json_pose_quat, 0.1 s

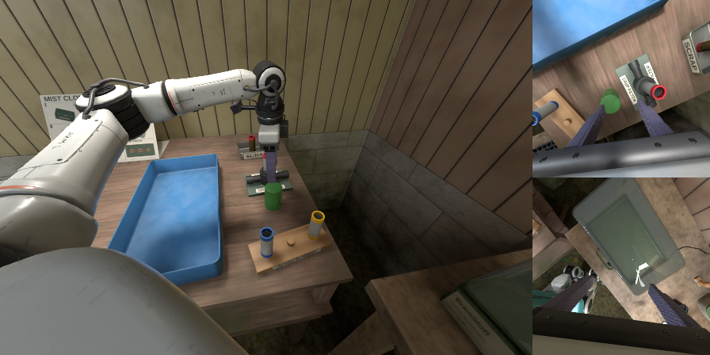R 332 -385 1183, 0 0 -100, 0 -100 0, 128. L 529 298 991, 11 1 -99, 86 50 10, 74. Base. Head 35 38. Camera 141 50 1322, 64 45 -62, 57 -82 0
{"right": {"position": [0.332, -0.385, 1.183], "rotation": [0.000, 1.000, 0.000, 0.000], "gripper": 0.128}, "left": {"position": [0.529, 0.298, 0.991], "rotation": [0.047, 0.499, 0.865, 0.032], "gripper": 0.074}, "base": [0.000, 0.000, 0.000], "head": [0.612, 0.665]}

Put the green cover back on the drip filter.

{"left": {"position": [0.518, 0.288, 0.985], "rotation": [0.023, 0.349, 0.937, 0.010]}}
